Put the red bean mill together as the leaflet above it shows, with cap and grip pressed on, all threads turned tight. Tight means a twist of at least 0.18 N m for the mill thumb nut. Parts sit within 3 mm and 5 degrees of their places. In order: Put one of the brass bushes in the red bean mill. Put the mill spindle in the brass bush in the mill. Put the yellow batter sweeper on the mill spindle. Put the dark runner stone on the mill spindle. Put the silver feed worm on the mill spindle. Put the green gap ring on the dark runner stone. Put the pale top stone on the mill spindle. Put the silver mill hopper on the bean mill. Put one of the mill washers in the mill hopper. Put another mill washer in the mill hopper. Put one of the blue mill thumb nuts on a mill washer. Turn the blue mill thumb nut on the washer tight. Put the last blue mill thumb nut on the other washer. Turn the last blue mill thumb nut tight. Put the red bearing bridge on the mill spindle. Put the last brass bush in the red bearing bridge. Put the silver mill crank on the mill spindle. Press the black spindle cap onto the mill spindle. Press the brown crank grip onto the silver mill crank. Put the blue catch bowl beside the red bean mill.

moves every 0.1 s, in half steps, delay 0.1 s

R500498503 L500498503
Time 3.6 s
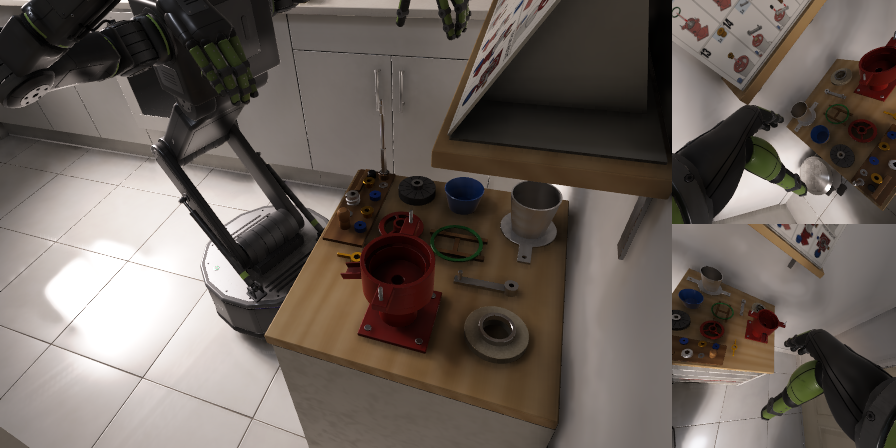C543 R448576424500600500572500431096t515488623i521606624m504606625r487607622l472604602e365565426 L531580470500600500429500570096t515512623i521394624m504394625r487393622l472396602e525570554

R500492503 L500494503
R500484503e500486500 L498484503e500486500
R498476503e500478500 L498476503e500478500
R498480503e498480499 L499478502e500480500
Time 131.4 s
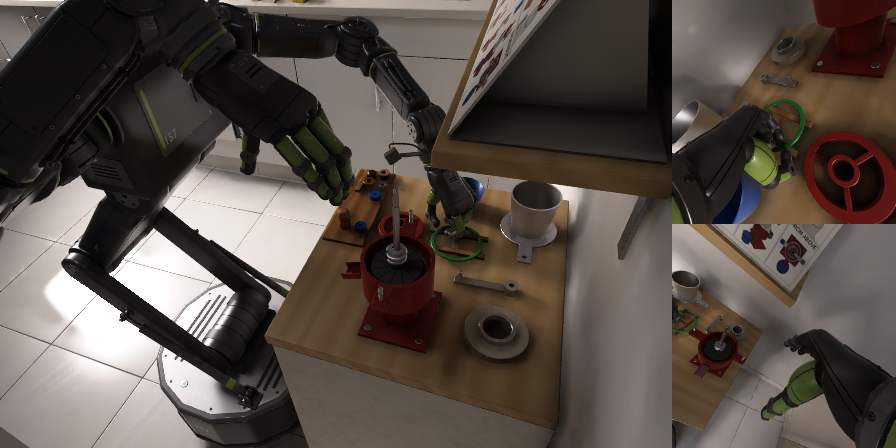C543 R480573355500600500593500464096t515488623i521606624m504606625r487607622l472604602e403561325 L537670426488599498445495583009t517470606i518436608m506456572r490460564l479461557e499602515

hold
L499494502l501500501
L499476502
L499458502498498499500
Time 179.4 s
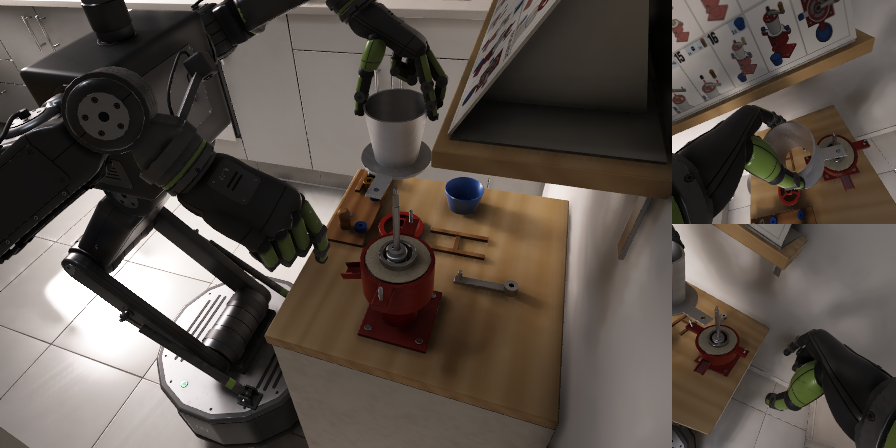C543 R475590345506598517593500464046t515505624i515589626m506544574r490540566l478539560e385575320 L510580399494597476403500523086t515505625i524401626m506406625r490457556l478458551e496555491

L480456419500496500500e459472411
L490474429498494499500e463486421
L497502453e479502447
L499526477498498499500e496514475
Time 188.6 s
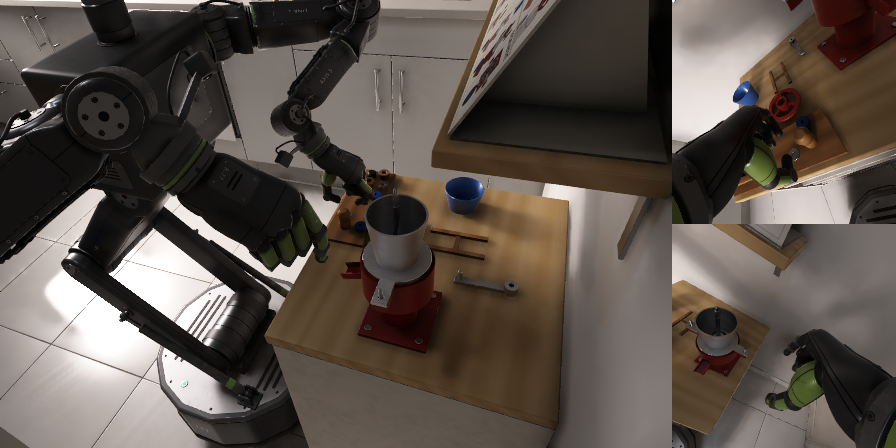C543 R475590345507598517593500464046t515505624i515589626m506544574r490540566l478539560e385576320 L489661443500600499404500528018t517476606i517430608m506456574r490460566l478460560e501588513

L497506508
hold
L499498502
hold
L499498502
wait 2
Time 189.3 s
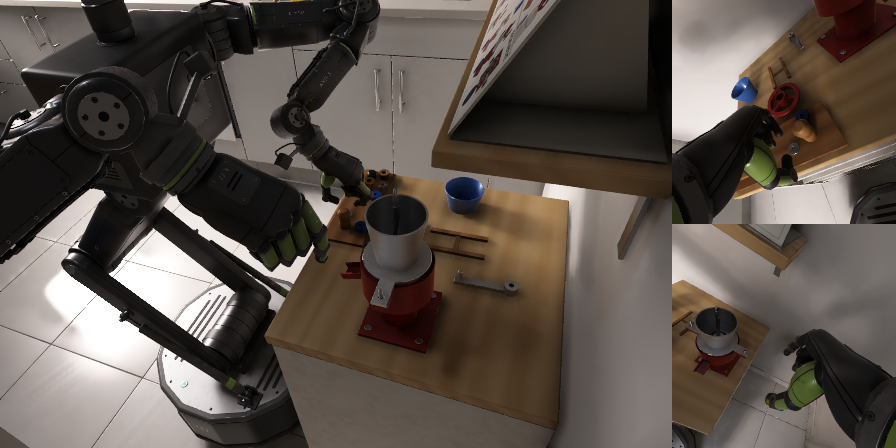C543 R476590345507598517593500464046t515505624i515589626m506544574r490540566l478539560e385576320 L488663444500600500404500528018t517476606i517430608m506456574r490460566l478461560e501589514

hold
hold
L499500502
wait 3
L502514501501498498500
L504530501
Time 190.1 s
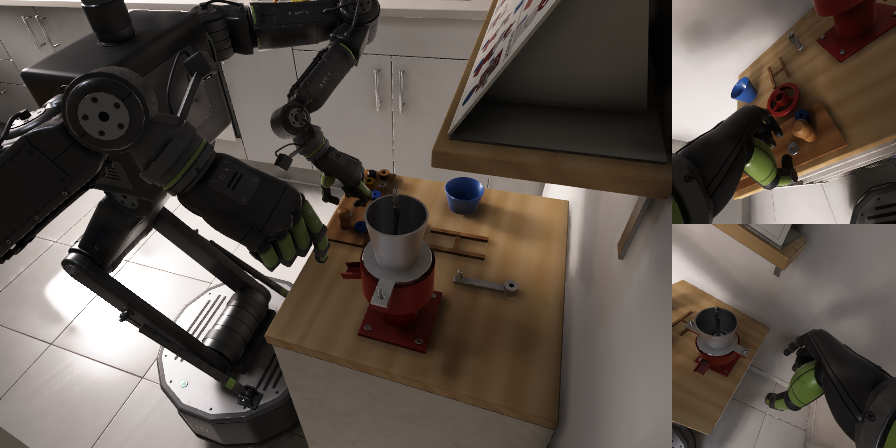C543 R475590345507598517593500464046t515505624i515589626m506544574r490540566l478539560e385576320 L488663444500600500404500528018t517476606i517430608m506456574r490460566l478461560e501589514

L503536502
L500530503e501512496
L499516502e501506496
Le501500498
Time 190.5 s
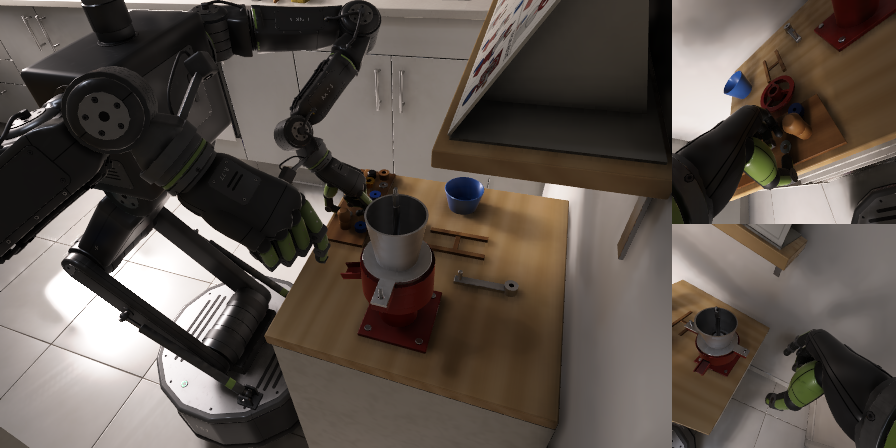C543 R476590345507598517593500464046t515505624i515589626m506544574r490540566l478539560e385576320 L489670444501600500404500527018t517476606i517431607m506456575r490460566l478461560e501593512

hold
Lt500495500i500504501
hold
Li501504501
Lt501498500i501504500
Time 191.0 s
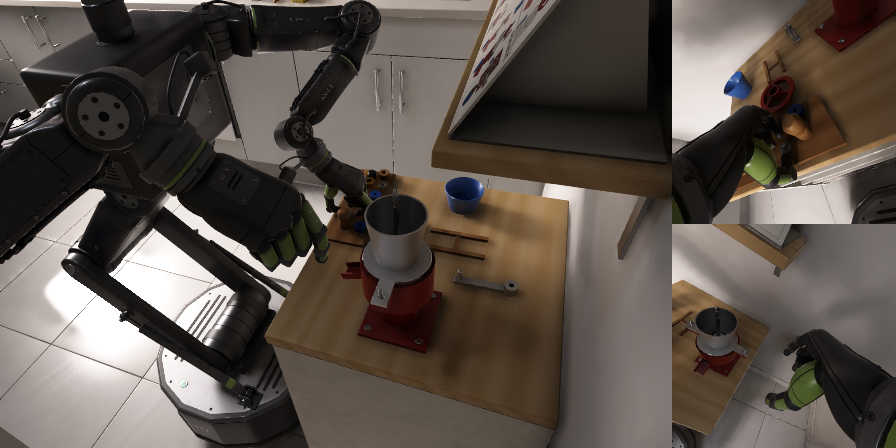C543 R476590345506598517593500464046t515505624i515589626m506544574r490540566l478539560e385576320 L489670444501600500404501527013t517473606i517433607m506456574r490460566l478461560e501593512

Li501505500
Lt500498500
Lt500497501i500504501
Li500504501
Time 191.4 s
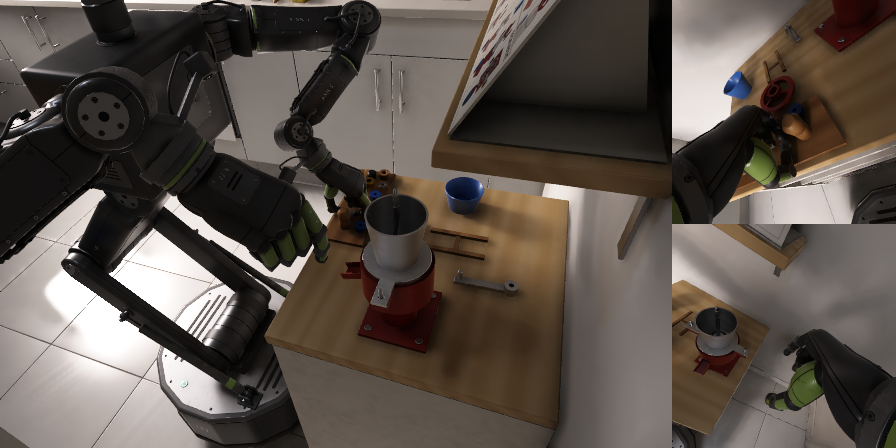C543 R475590345506598517593500464046t515505624i515589626m506544574r490540566l478539560e385576320 L489670444501600500404501527009t517471606i518438607m506456574r490460566l478461560e501593512

L498502503t500497500i500504501
Lt501499499i500501499m500500499r500500499
Lt501497498i501503498m500500497r500500497l501499498
hold
Lt500496499i500505499m500500497r500500497l501499497
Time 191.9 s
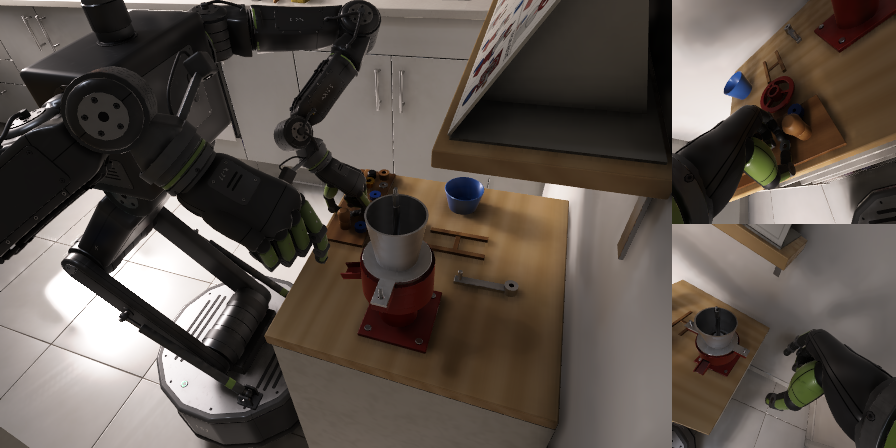C543 R475590345507598517593500464046t515505624i515589626m506544574r490540566l478539560e385576320 L489670444501600500404501527007t517469606i518439607m506456573r490460565l479461559e501593512

Lm500500497r500500497
hold
Lm500500497r500500497l500500498
hold
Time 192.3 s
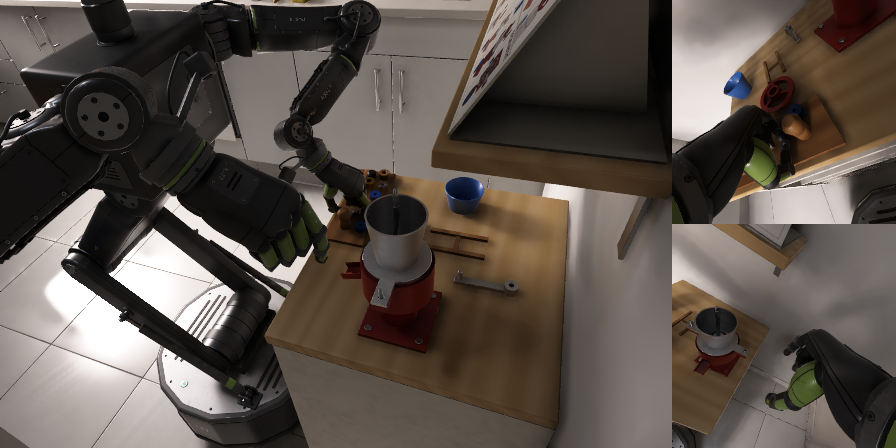C543 R475590345507598517593500464046t515505624i515589626m506544574r490540566l478539560e385576320 L489670444501600500404501527006t517469607i518439608m506456569r490460562l479460556e501593512

L498500503m500500497r500500497l500500498
L498492503
L500478503t501496498m500499497r499499498l500499498
L507464500500502500500
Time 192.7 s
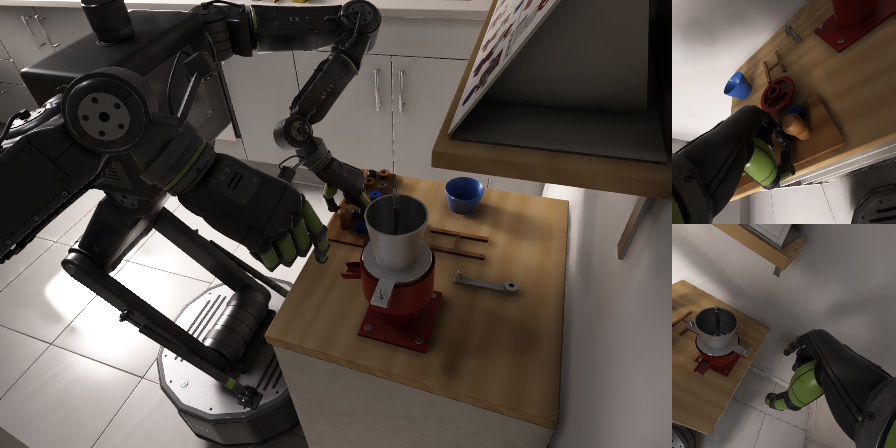C543 R476590345506598517593500464046t515505624i515589626m506544574r490540566l478539560e385576320 L489669444500600501404500527006t517469607i518439608m506456566r491460559l479460554e501593512

L516454495500504500500
L537442477500508500500r500498499
Re500500500 L552432456500510500500e502442494
L555428438500512500500e502442474
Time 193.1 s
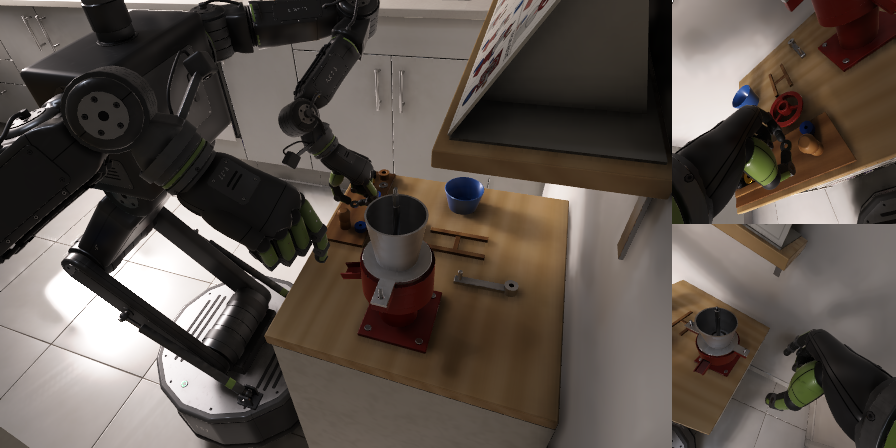C543 R475590345507598517593500464046t515505624i515589626m506544574r490540566l478539560e385576320 L494659440500600501405500531007t518469607i518439608m506455564r490458557l478459553e501587514

L549428427500512500500e503448465
L544428423498510499500
L541428421498510499500
L539432422500512500500
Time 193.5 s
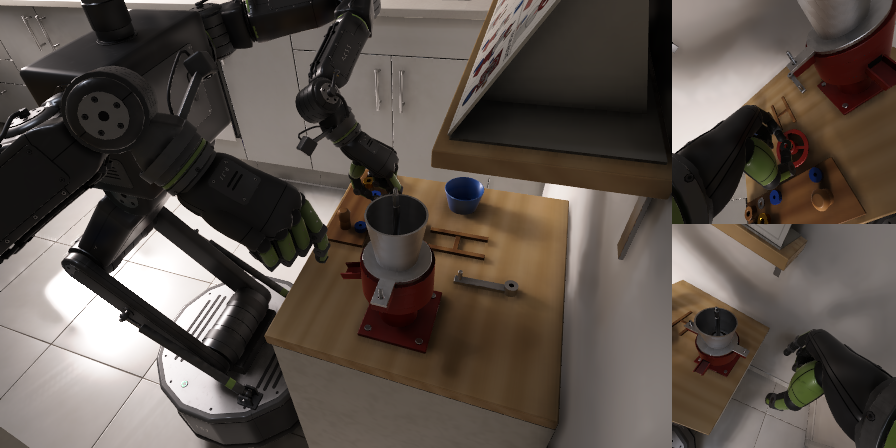C543 R476590345506598517593500464046t515505624i515589626m506544574r490540566l478539560e385575320 L505644425501600501408500539007t518469607i518439608m506455564r490457557l478459553e502575507

L541428421498512499500
L539428422498510499500e493470445
L537430423498510499500e490470443
L530444435498510499500e491482451
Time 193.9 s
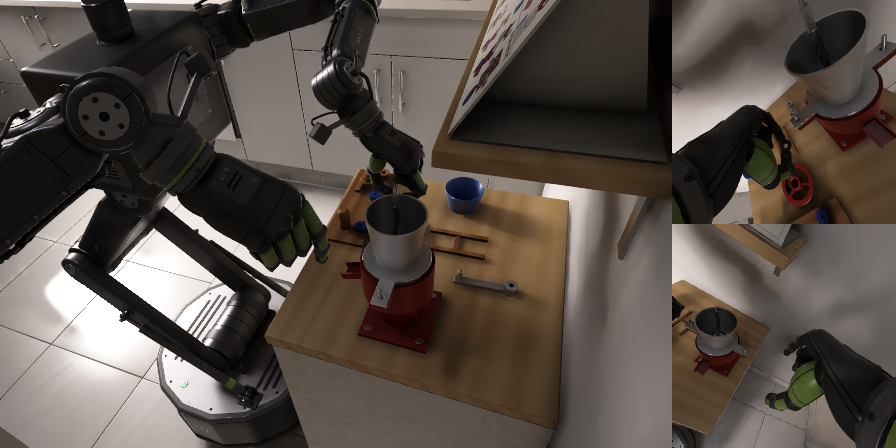C543 R476590345506598517593500464046t515505624i515589626m506544574r490540566l478539560e385575320 L513629407500600501411500546007t518469607i518439608m506455564r490457557l478459553e501569496

L525462449500508500500e492490460
L514492471
L505518489498502499500
L500522500
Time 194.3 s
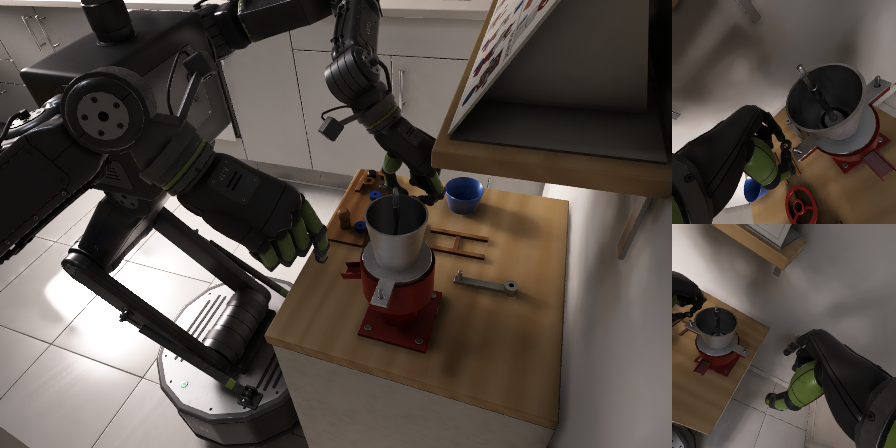C543 R475590345507598517593500464046t515505624i515589626m506544574r490540566l478539560e385575320 L518624397500600501414499551007t518469607i518439608m506455564r490457557l478459553e499566487

hold
hold
L499498502
Lt499497498i501505497
hold
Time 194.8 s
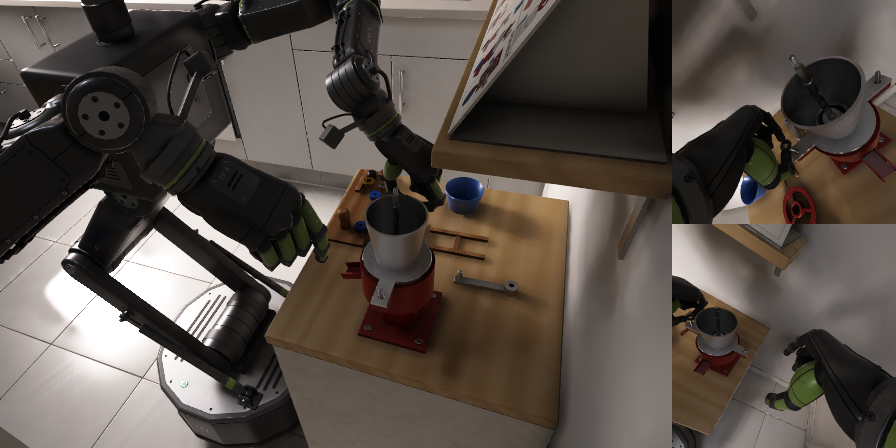C543 R475590345507598517593500464046t515505624i515589626m506544574r490540566l478539560e385575320 L518626397501600501414500551007t518469607i518439608m506455564r490457557l478459553e500568487

hold
L498504503
L495510504
L495512504
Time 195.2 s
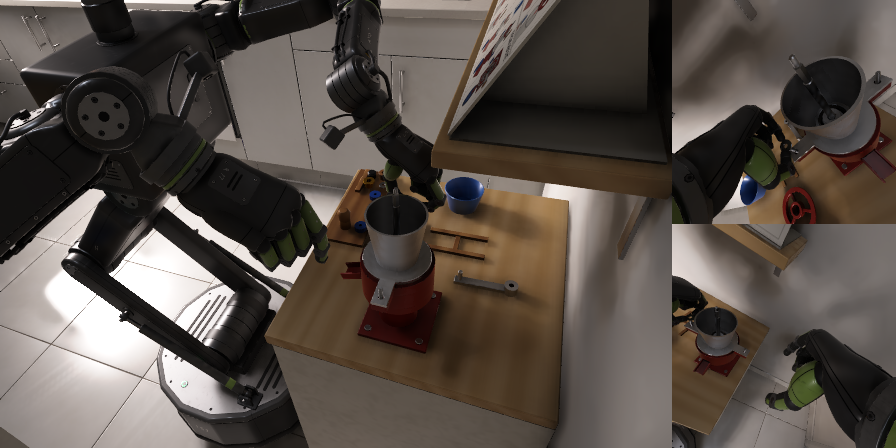C543 R475590345507598517593500464046t515505624i515589626m506544574r490540566l478539560e385575320 L518627397501600501414500551007t517469607i518439608m506455564r490457557l478459553e500568487

L498510503
hold
L499500502
hold
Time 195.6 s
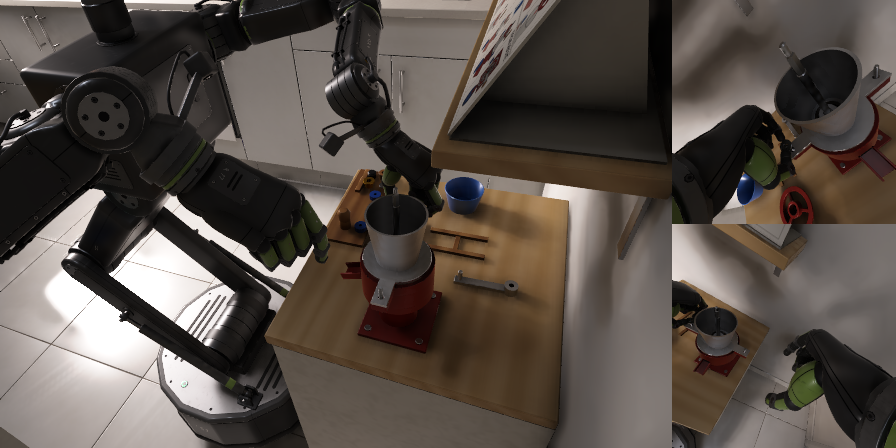C543 R476590345506598517593500464046t515505624i515589626m506544574r490540566l478539560e385575320 L517629397501600501414500551007t517469607i518439608m506455564r490457557l478459553e500570487

hold
L498508503
L498516503
L500520503
L500518503t500498499i501504498
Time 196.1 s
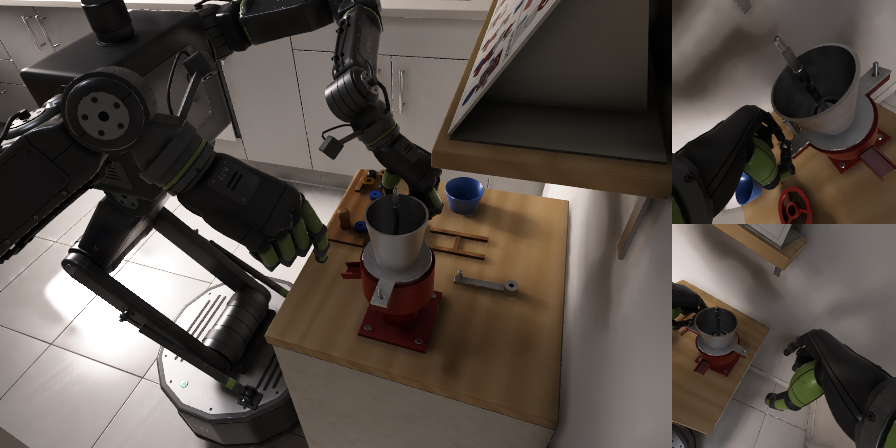C543 R475590345507598517593500464046t515505624i515589626m506544574r490540566l478539560e385575320 L517631397501600501414500551007t517469607i518439608m506455564r490457557l478459553e500571487

Lt500499499i500501499
Lt500501500i500499500
Lt500504501i500497500
L499498502t499506501i499494500
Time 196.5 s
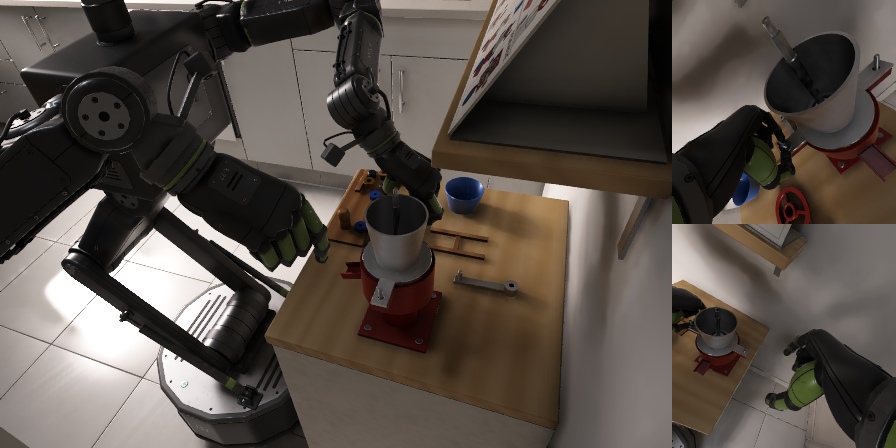C543 R476590345506598517593500464046t515505624i515589626m506544574r490540566l478539560e385575320 L517634397501600501414500551007t517469607i518439608m506455564r490457557l478459553e500572486

Lt500505500i499494500m500501504r500500503l500501502
Lt500502499m500501507r500500504l501502503
Lm500501507r500500504l501501505
Lm500500505r500503504
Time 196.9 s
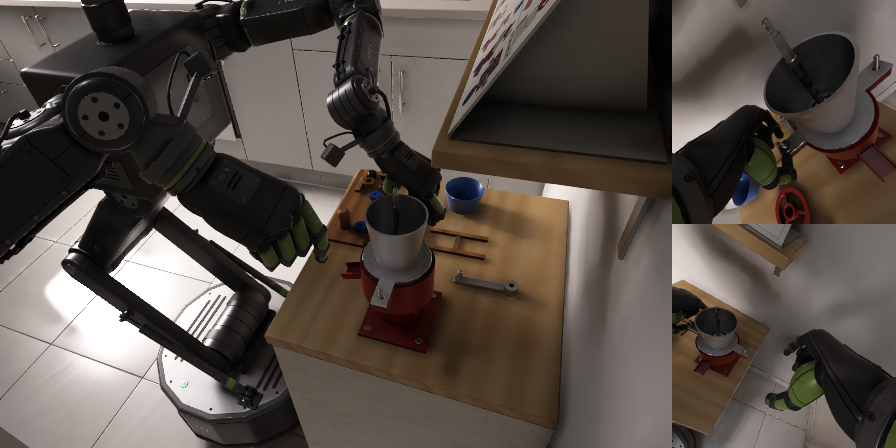C543 R476590345507598517593500464046t515505624i515589626m506544574r490540566l478539560e385575320 L517634397501600501414500551015t517475607i517432608m506456568r490458560l478460554e500572486

L498496503m500500503r500502504l500500503
L498494503m500500502r500502503
Lr500500502l500500502
Lm500500501r500500502
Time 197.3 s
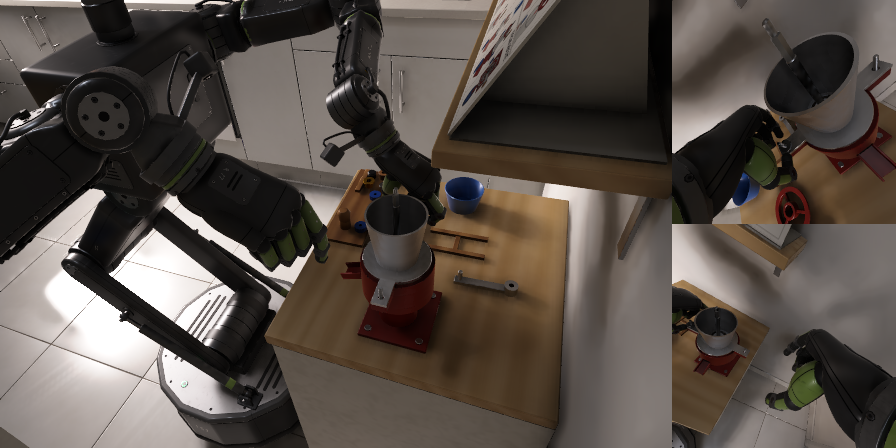C543 R475590345506598517593500464046t515505624i515589626m506544574r490540566l478539560e385575320 L517634397501600501414500551015t517474607i517432608m506457573r490460564l479461559e500572486

hold
L500498503
hold
Rt500498500i500502500
Rt500493500i500508500
Rt500487500i500514499
Rt500486499i500514498
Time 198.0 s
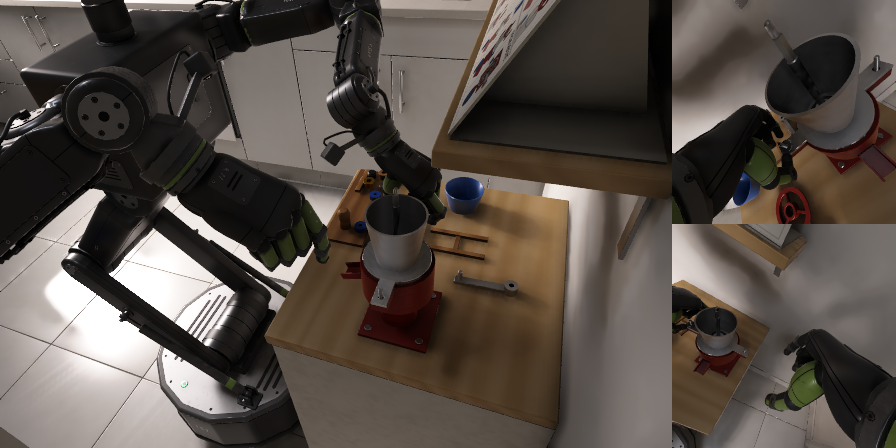C543 R475590345507598517593500464050t515503625i515592626m506544574r490540566l478539560e385575320 L517633397501600501414500551015t517474607i517432608m506457574r490460566l479461560e500572486

Rt500490498
hold
hold
hold
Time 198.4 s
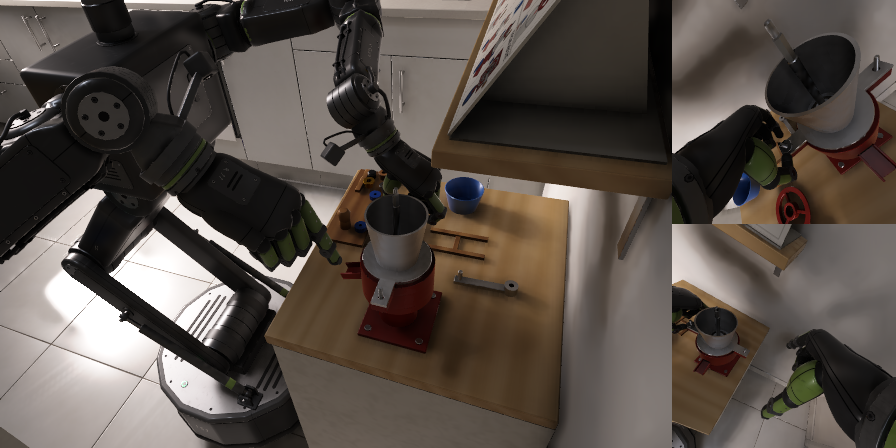C543 R475590345507598517593500464071t515488623i515605624m506544574r490540566l478539560e385575320 L517633397501600501414500551015t517474607i517432608m506457574r490460566l479461560e500572486

R500510530500494500500t500510502i500495502 L498472503499500502500
R504524560500488500500t500516500i500489501 L497446508e496470509
R506536586498482499500t500515498i500489501 L493432527495496504500e498464530
R508542600500480500500t500511494i500488496 L487432548492494504500e500468554
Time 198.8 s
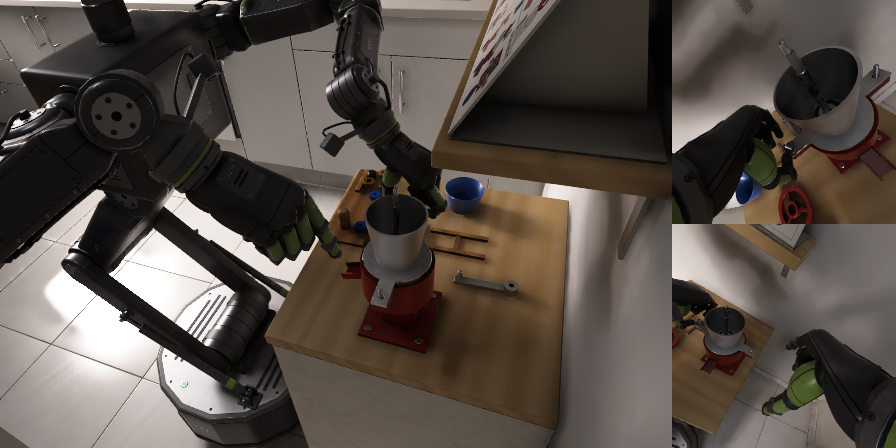C543 R476593350506598518595500468060t515497624i515600625m506544574r490540566l478539560e387576320 L517628397500600500414500551015t517474607i517432608m506457574r490460566l479461560e500569487

R512546605500478500500t500511487i500488489 L486428567489492505500e499468573
R515550605500478500500t501511485i501486483 L482422576491490506500e494466580
R515552602501478498500t501512489i501489487 L481420577491490506500e488466581
R516552601501478498500t501510494i501490493 L479420576491490506500
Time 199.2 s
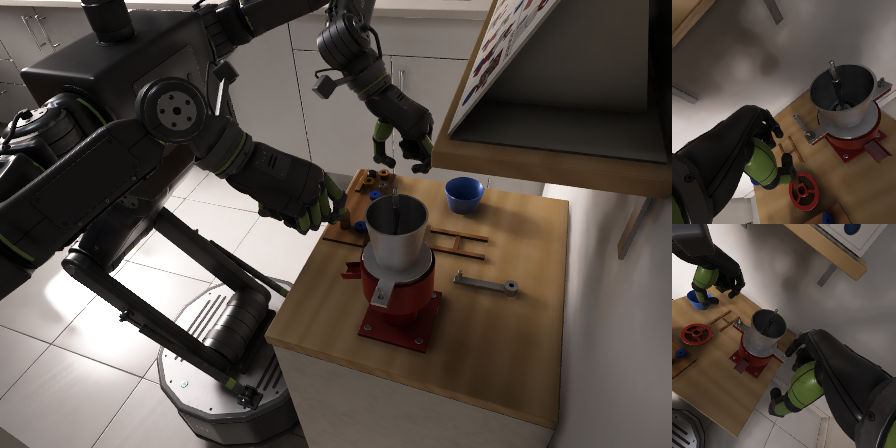C543 R478603372503598518599500483034t516513612i516581614m506544574r490540566l478539560e396577320 L514613410497600493411500546015t517474607i517432608m506457574r490460566l479461560e499562502

R520554599503478500500t500501499i500500499 L479420576491490506500
R522552598502480501500t500504498i501496498m500500499r500500498l501501498 L480424572492490504500
R524554597500480500500t500502500i500497500m500500501r501500500l501500500 L485438558494492505500
R525556595501478498500r500500501e577522534 L488454543496494505500
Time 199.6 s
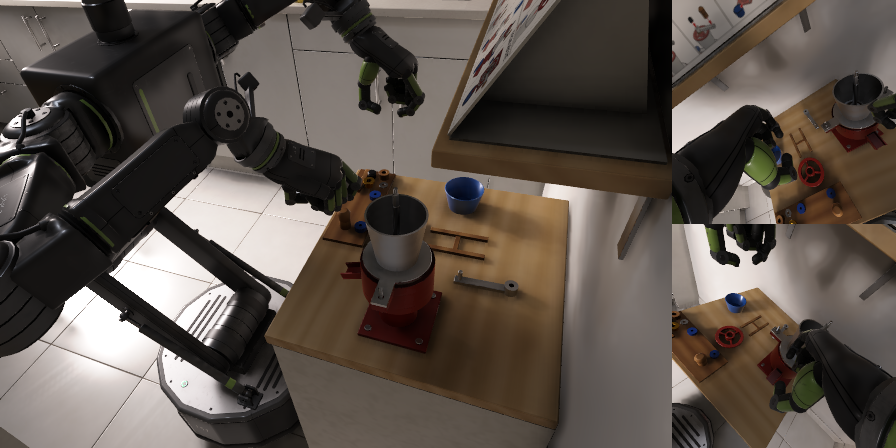C543 R482615392500598519600501499024t517520607i516574608m506544574r490540566l478539559e411581324 L510597425495599486408501539015t517474607i517432608m506457574r490460566l479461560e495556519

R526560593501478498500m500500501r500500501l500500501e575524540 L492474524
R528558590501480498500t500501499i500496499m500500499r500500499l500500499 L497490508500500500500
R528558590500480500500t500501500i500499500r500500499l500501500 L499496502
R528558590500480500500t500502499i500497499l500500499
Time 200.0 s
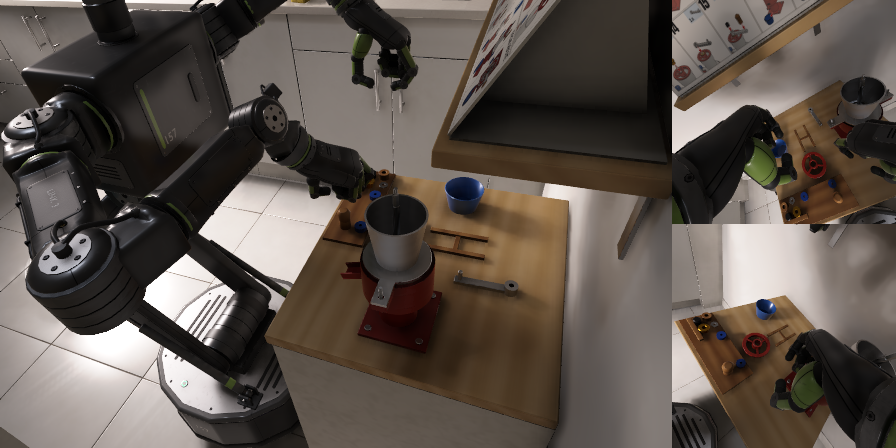C543 R488628413497598519599500515018t517523606i517570608m506544575r490540566l479539560e428586333 L509591431493598484407500536015t517474607i517432608m506457574r490460566l479461560e493555524

R530558591501480498500t500500501i500501500r500500501l500500501 L497498500
R530558591501480498500m500500501
R531558590501480498500t500499500
R532558588501480498500
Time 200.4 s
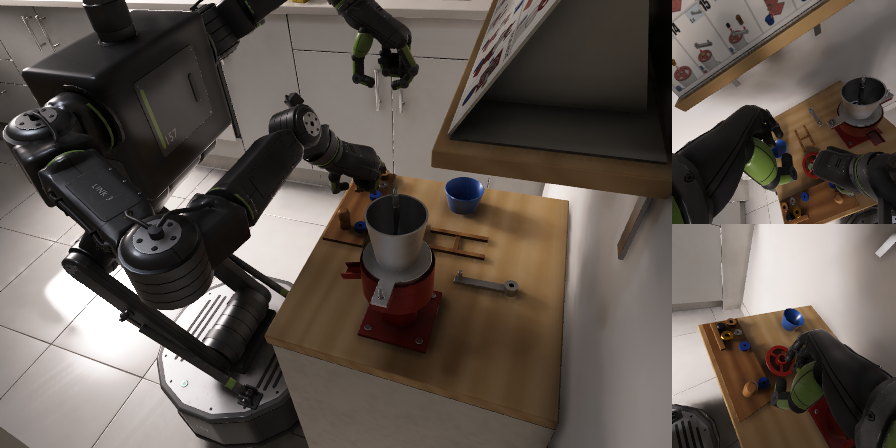C543 R495640432493598519595501530017t517524607i517569607m506544574r490540566l479539560e442594346 L509590431493598484407500536015t517474607i517432608m506457574r490460566l479461560e493555524

R534556589501480498500
R536556590500478500500
R536554590500478500500
R535550588501480498500
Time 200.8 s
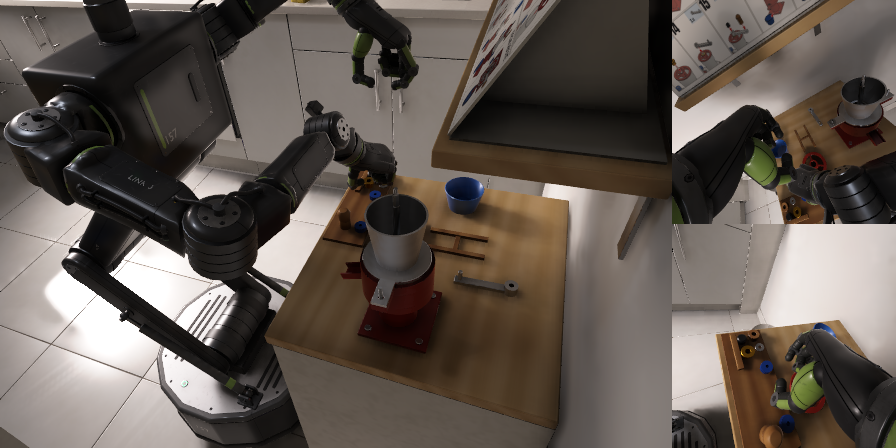C543 R503653451490598518590501545018t517524606i517570607m506544575r490540566l479539560e452601363 L509590431493599484407500536015t517474607i517432608m506457574r490460566l479461560e493555524

R529538568501484498500
R522526548501490498500
R512512524501494498500
R504504508
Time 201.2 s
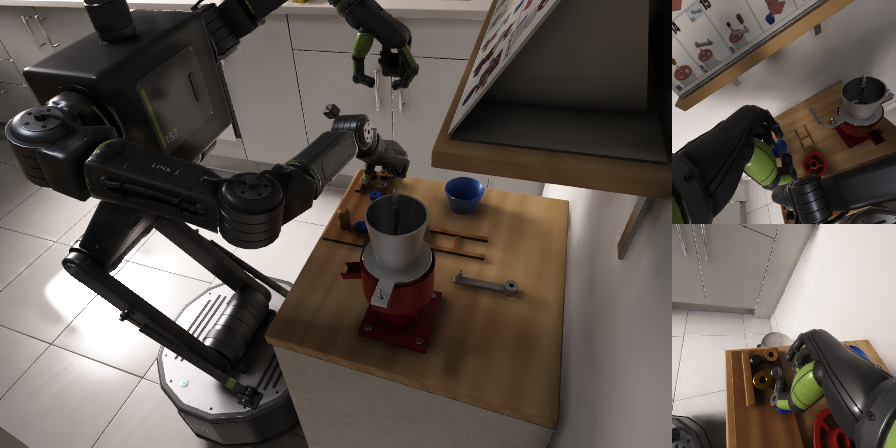C543 R509662467488598517583501555018t517524606i517570607m506544575r490540566l479539560e457606379 L509591431493598484407500536015t517474607i517432608m506457574r490460566l479461560e493555524

hold
hold
hold
hold
hold
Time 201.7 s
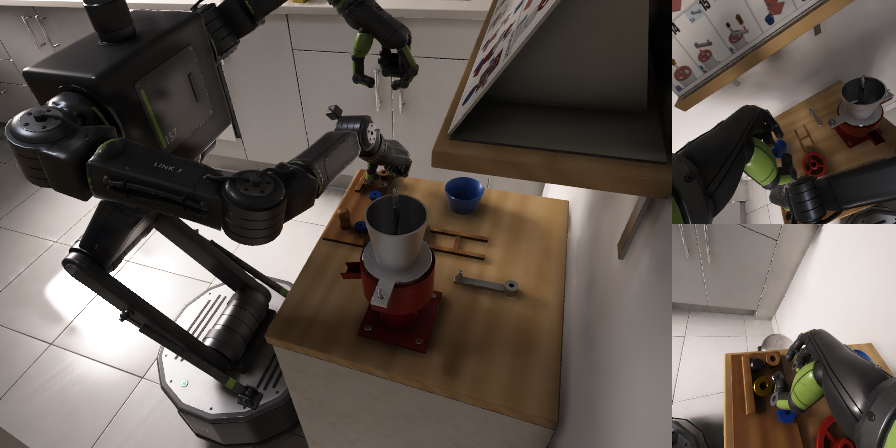C543 R510663468488598517583500556018t517524606i517570607m506544575r490540566l479539560e458606381 L509590431493598484407500536015t517474607i517432608m506457574r490460566l479461560e493555524

hold
hold
R498496496 L495498496
R496496495
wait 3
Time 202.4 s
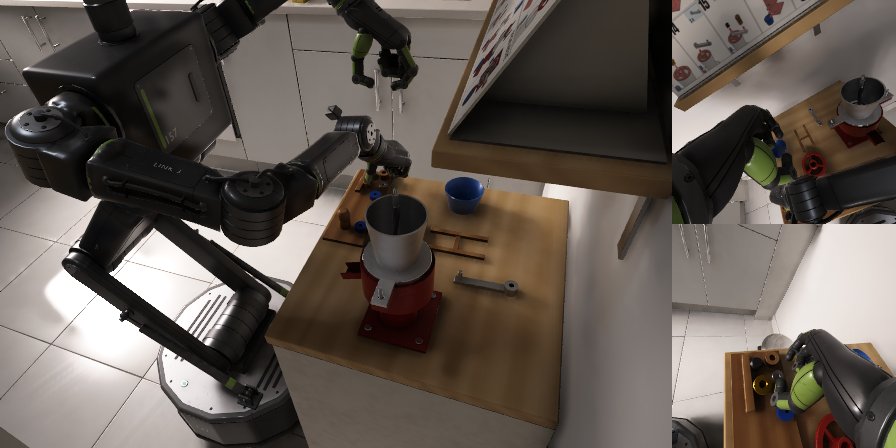C543 R510663468488598517583500556018t517524606i517570607m506544575r490540566l479539560e457606380 L509591431493598484407500536015t517474607i517432608m506457574r490460566l479461560e493555524

R497514498
R496528495501502498500e490532500
R496532495e484544501
R497526498e488534506
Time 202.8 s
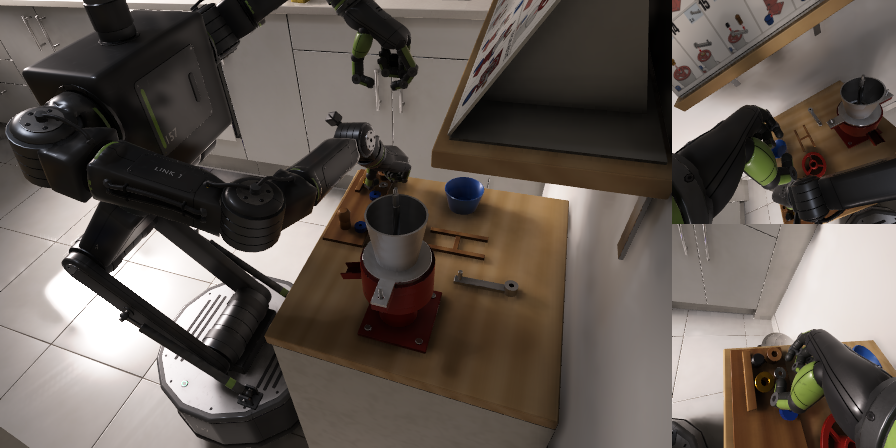C543 R510667467489598518583500556018t517524606i517570607m506544575r490540566l479539560e456609380 L509591431493598484407500536015t517474607i517432608m506457574r490460566l479461560e493555524

R498516499500500500500
hold
hold
Rt500504501i500496501
hold
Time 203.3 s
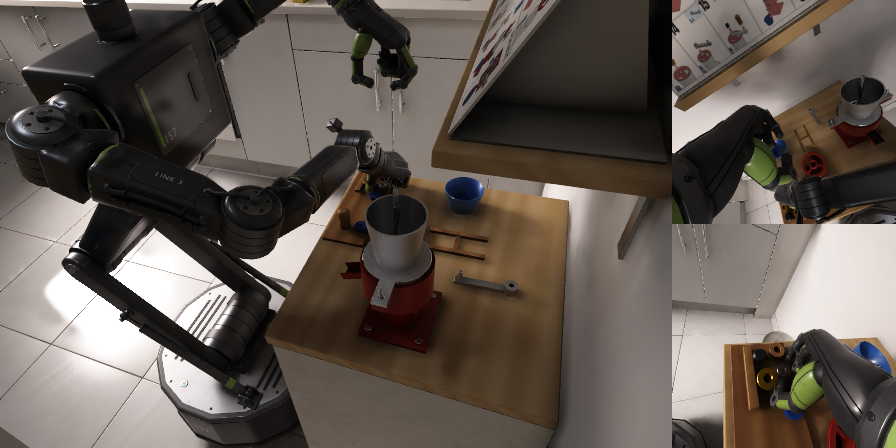C543 R510670467488598518583500555018t517524606i517570607m506544575r490540566l479539560e455613381 L509591431493598484407500537015t517474607i517432608m506457574r490460566l479461560e493555524

Ri500495500
Rt501503500i501495500
Ri501495500
Rt500503500i500495500
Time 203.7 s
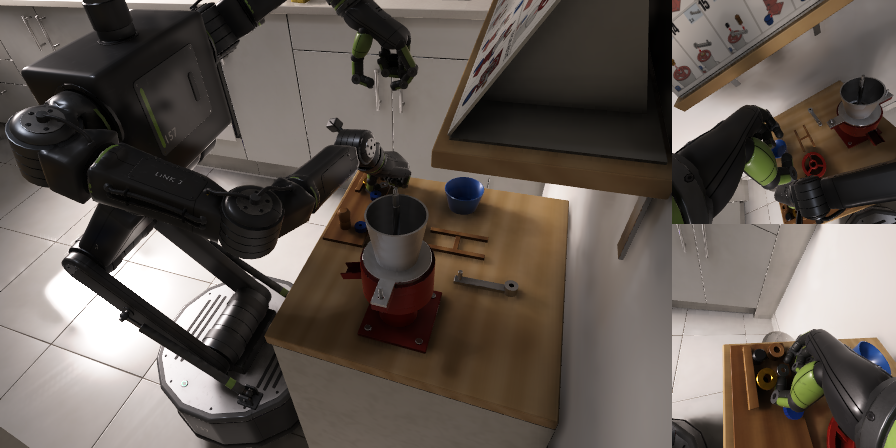C543 R510670467488598518583500555012t517527606i518564608m506544575r490540566l479539560e455613381 L509591431493598484407500536015t517474607i517432608m506457574r490460566l479461560e493555524

Rt500503500i501495500
Rt500504500i501495500
Rt500500499i500499499l500500499
R496502499t500503499i500497498m500500497r500500497l500500498
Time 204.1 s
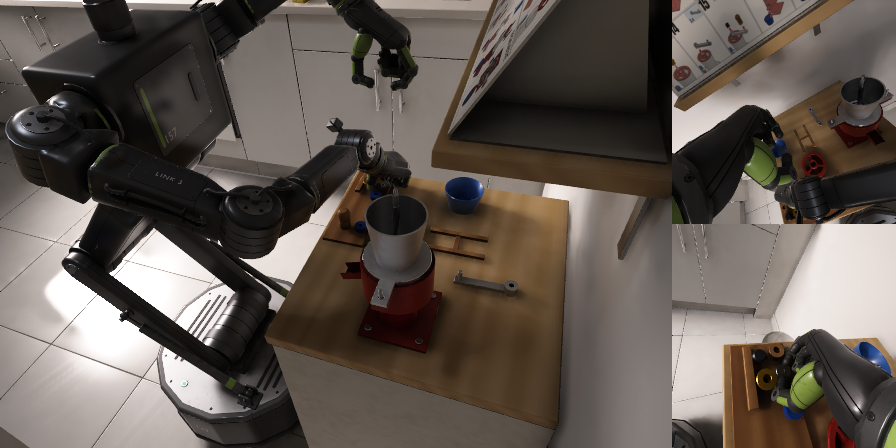C543 R510670467489598518583500555008t518529607i519560609m506544575r490540566l479539560e455613381 L509591431493598484407500536015t517474607i517432608m506457574r490460566l479461560e493555524

Rt500503498l501500497
Rt500504499i501495498m500500497r500500497
Rm500500497r500500497l501501497
Rm500500497r500500497
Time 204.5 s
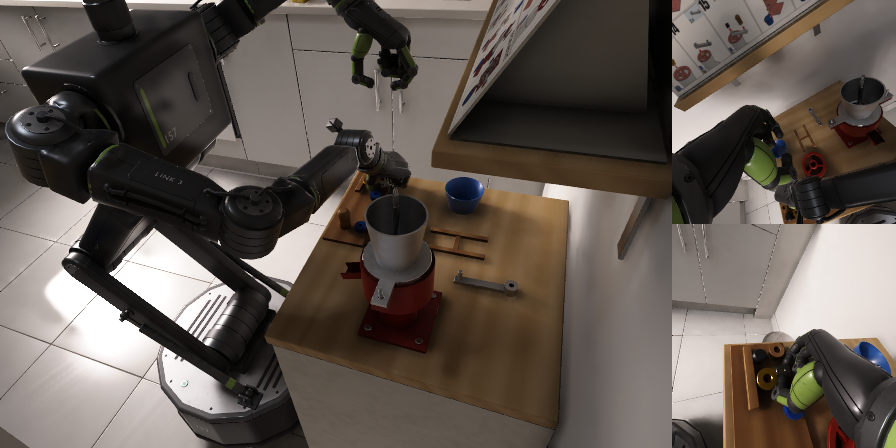C543 R510670467489598518583500555007t518530606i518561608m506544572r490540564l479539557e455613381 L509590431493598484407500536015t517474607i517432608m506457574r490460566l479461560e493555524

hold
R497500500m500500497r500500497l500500498
R497490500
R496480499m500500497r500501498l500501498
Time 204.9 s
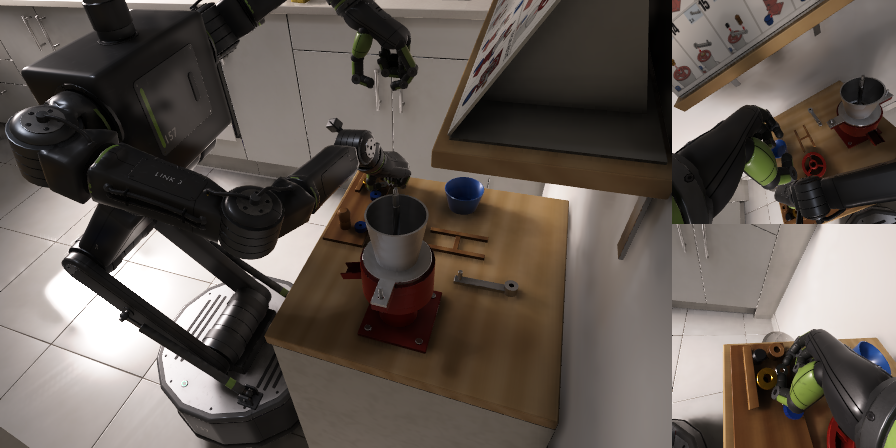C543 R510670467489598518583500555006t518531607i518561608m506544568r490540560l479540555e455613381 L509591431493598484407500536015t517474607i517432608m506457574r490460566l479461560e493555524

R496470495500504500500t499502498i500496498
R492466484500510500500t499500499i500497499r499502499
R481462459500516500500m500500501r499501501l500500501
R470460433500522500500m500500502
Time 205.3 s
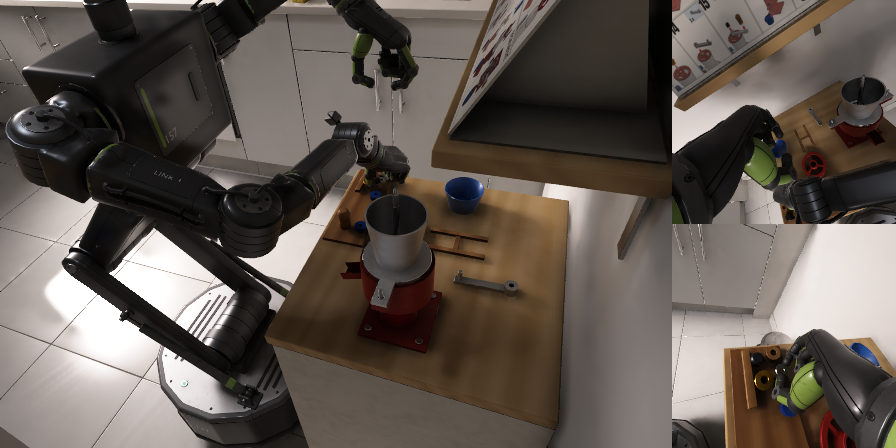C543 R509665466489598518585500553006t518531607i518560608m506544565r490541558l479541553e455611378 L509591431493598484407500536015t517474607i517432608m506457574r490460566l479461560e493555524

R463462416502524501500t500501499
R458464408502522501500
R457466407500520500500t500503498i501496498
R457468407500520500500i501495498
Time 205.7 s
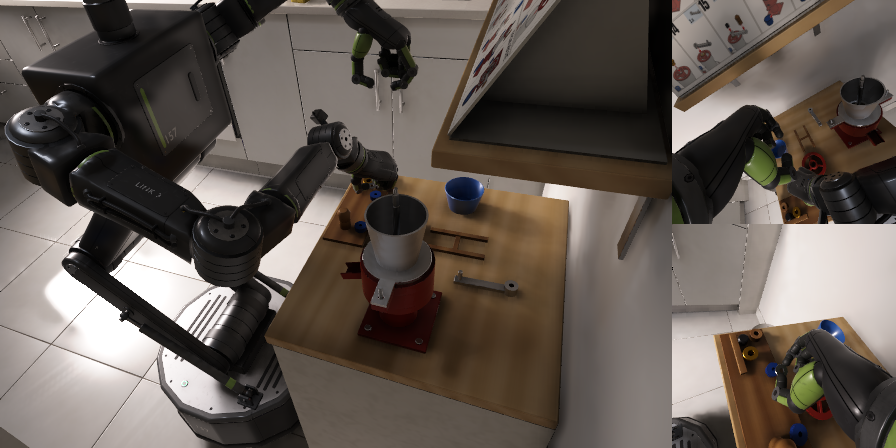C543 R502657450492598520592500538007t518530607i518560608m506544567r490542559l478541554e449608361 L509591431493598484407500536015t517474607i517432608m506457574r490460566l479461560e493555524

R457470407499520502500m500500499
R456470404499520502500t500503498r500500499l500500499
R456470404500520500500i501494497m500501498r500500498
R458470405500520500500
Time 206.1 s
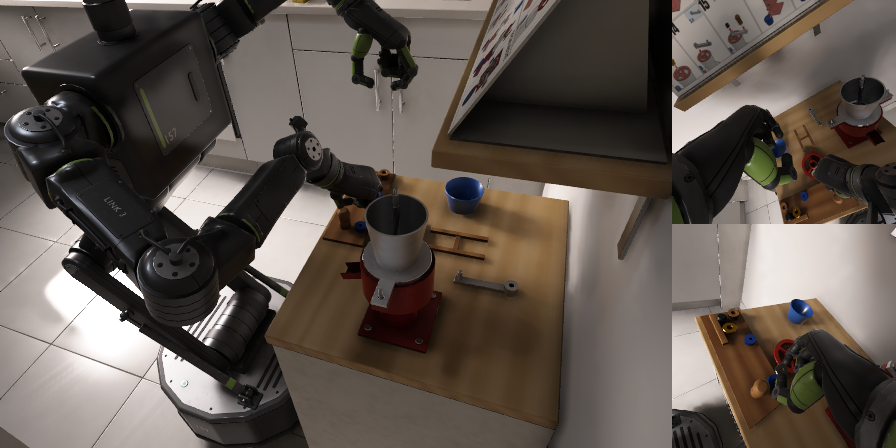C543 R493651429496598521597499523006t518531607i518560609m506544567r490542559l478541554e438604344 L509591431493598484407500536015t517474607i517432608m506457574r490460566l479461560e493555524

R461468404500520503500r500501499
R462468403500520503500
R466468404499520502500
R471466404499520502500
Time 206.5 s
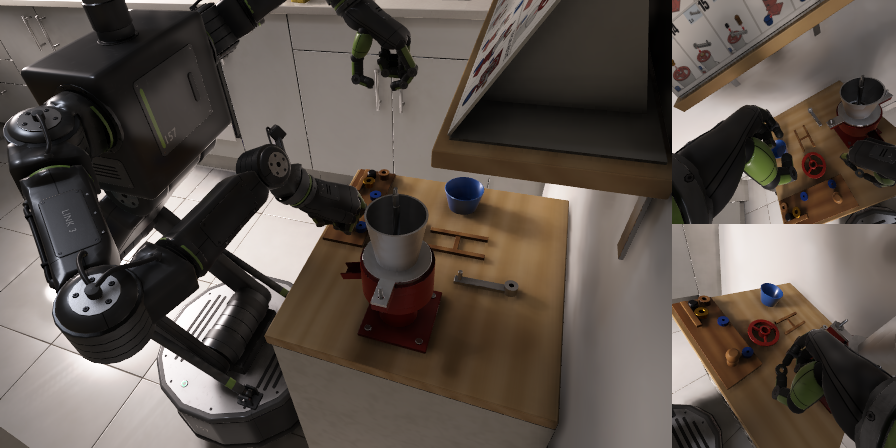C543 R485644409498598522600500508007t518531607i518560609m506545565r490542558l478541553e421600330 L509591431493598484407500536015t517474607i517432608m506457574r490460566l479461560e493555524

R478464402499520502500m500500499l501500499
R486462401500522500500t499501499i501496498m500499500r500500501l501500500
R498460402500522500500m500499502r500499501l501500501
R509458403499522502500r500499502
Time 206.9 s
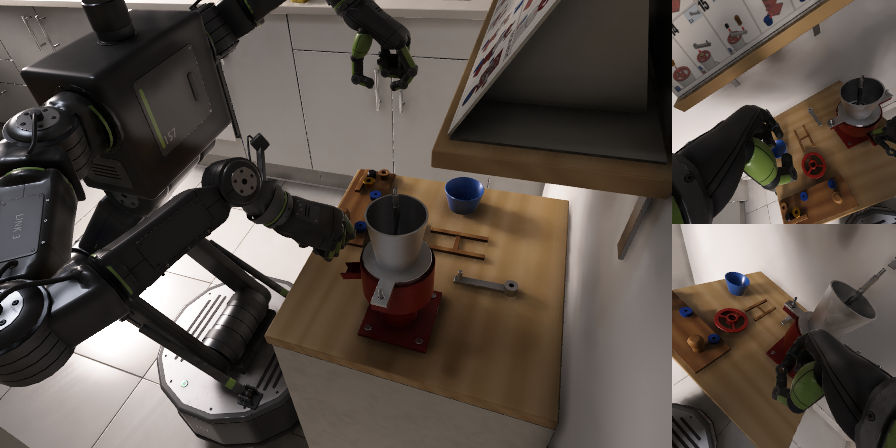C543 R480637388502598522600500493006t518531607i518560609m506545565r490542558l479541552e403594322 L508590430493598484407500536015t517474607i517432608m506457574r490460566l479461560e493555524

R526456410499522502500m500500502l500499502
R542456419500522500500 L499498502
R560456428500520500500
R569460439497518500500
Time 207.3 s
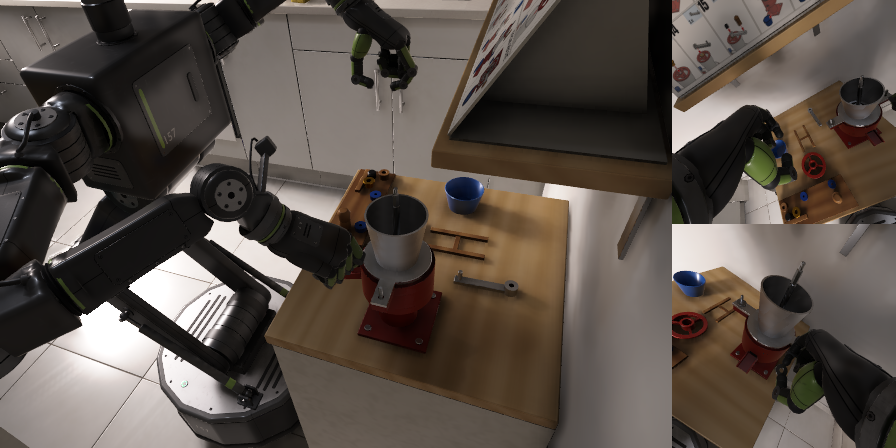C543 R486628368505598521597500476006t518531607i518560609m506544567r490541560l478540555e396589320 L508590430493599484407500536015t517474607i517432608m506457574r490460566l479461560e493555524

R567470455498514499500
R556484471498512499500
R533504485498508499500
R514520495
